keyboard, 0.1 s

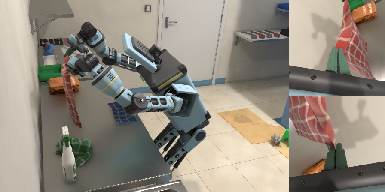R -446 597 1633, -65 73 -21, -69 -69 -24, 2. L -381 597 1424, -65 44 62, 69 69 22, 2. Base. Camera 1887, 2 46 89, 100 -3 0

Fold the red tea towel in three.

R> x2 L> z2
